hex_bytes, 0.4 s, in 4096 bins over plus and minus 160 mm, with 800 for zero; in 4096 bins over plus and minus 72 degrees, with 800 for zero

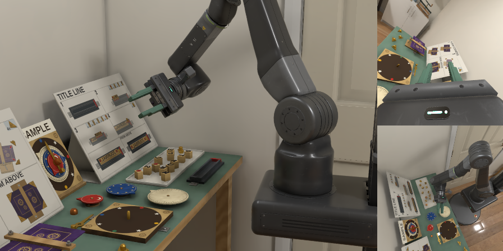R -132 316 1439, -67 17 -73, -53 -79 30, 40. Base. Camera 584, 0 25 97, 100 0 0

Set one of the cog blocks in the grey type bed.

6EA9C154D9037E544CB2F800800800
